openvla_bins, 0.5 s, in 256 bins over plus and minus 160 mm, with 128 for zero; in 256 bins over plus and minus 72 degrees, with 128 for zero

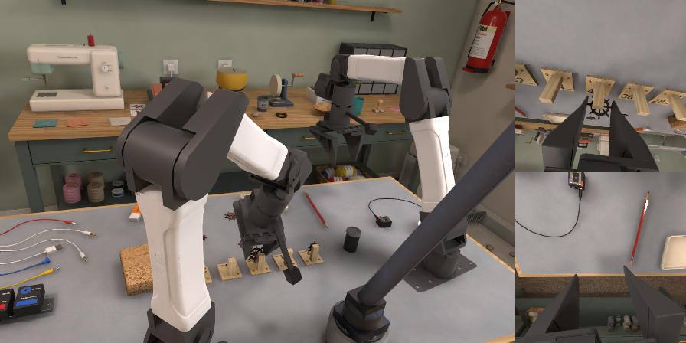R 241 -35 1030, -7 91 40, -85 15 -50, 75. L -3 172 775, -26 55 80, -94 5 -34, 39. Camera 541, 8 -88 -46

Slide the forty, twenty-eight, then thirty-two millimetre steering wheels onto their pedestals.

128 128 128 128 128 128 255 131 127 128 129 128 128 120
